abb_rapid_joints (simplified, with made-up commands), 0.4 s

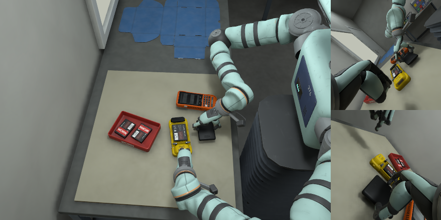R joints 68 30 -76 125 70 -122 135, 381 6 38, 0 0 -100, 99 14 0, 36, tips 13 6 95, 12 72 95, 5 37 56. L joints 92 78 -107 107 -12 36 67, 459 168 104, 6 -38 -92, -15 91 -39, 0, tips 18 -37 68, 15 -40 104, 5 -37 62. Torso joints 242. Base. Camera 465 593 981, 7 -58 -81, -100 -7 -3
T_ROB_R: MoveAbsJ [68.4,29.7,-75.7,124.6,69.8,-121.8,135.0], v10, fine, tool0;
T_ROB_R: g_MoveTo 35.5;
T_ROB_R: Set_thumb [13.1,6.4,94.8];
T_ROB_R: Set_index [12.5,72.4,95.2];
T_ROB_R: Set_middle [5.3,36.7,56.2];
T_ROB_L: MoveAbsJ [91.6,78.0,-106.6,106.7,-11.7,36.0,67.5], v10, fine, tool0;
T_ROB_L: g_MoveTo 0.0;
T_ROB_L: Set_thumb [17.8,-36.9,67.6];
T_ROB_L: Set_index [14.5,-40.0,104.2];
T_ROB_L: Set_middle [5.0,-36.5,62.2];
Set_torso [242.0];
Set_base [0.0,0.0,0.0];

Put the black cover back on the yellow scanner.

T_ROB_R: MoveAbsJ [68.9,29.8,-75.2,125.0,71.1,-122.6,135.5], v20, fine, tool0;
T_ROB_R: g_MoveTo 20.3;
T_ROB_R: Set_thumb [13.1,19.4,93.8];
T_ROB_R: Set_index [13.6,59.3,93.4];
T_ROB_R: Set_middle [5.4,37.7,54.4];
T_ROB_L: Set_thumb [17.5,-36.9,67.6];
T_ROB_L: Set_index [14.2,-40.7,104.6];
Set_base [0.2,-0.1,0.0];
